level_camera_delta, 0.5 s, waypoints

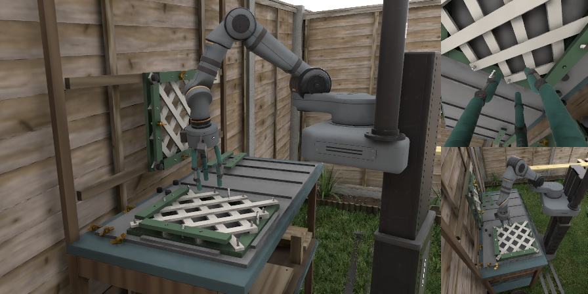R -46 387 1184, 8 98 17, -73 17 -66, 62. Base. Camera 476, 0 22 98, 100 1 0

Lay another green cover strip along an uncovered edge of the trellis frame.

R544502688490454497500 B500500500
